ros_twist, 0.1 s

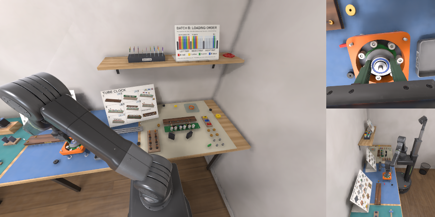R 383 499 97, 0 0 -100, -1 -100 0, 40. Base. Head -9 41. Camera -86 -9 722, 74 -11 -66, -15 -99 0

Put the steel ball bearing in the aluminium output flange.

twist: {linear: {x: 0.000, y: 0.000, z: 0.000}, angular: {x: 0.00, y: 0.00, z: 0.00}}
gripper: {position: 0.052}
cmd_vel: {linear: {x: 0.000, y: 0.000}, angular: {z: 0.00}}
head: {pan: 0.00, tilt: 0.00}
